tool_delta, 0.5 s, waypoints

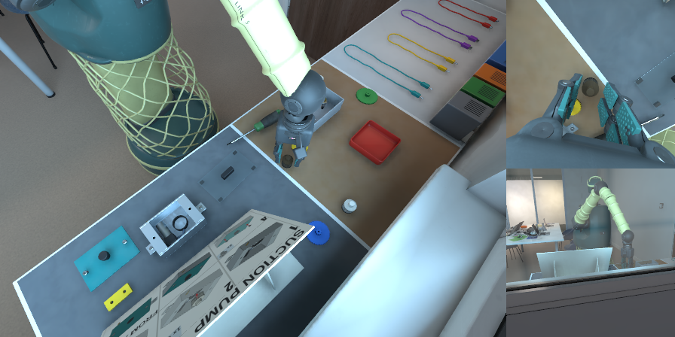R 94 592 353, 0 100 0, -98 0 22, 40. Camera 645, -1 89 46, 100 1 0

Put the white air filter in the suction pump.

R515473454500510481500
